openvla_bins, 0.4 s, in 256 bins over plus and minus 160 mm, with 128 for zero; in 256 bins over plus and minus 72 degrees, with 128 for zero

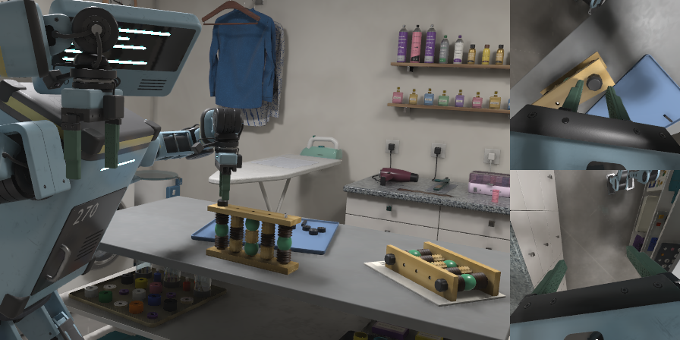R -257 -7 910, -4 99 16, 22 -14 96, 110. L -87 68 1618, -5 99 15, -19 -16 97, 42. Base. Camera 1338, 4 -99 -15

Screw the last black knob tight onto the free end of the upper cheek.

128 128 128 128 128 128 255 174 125 169 128 116 126 96 128 128 128
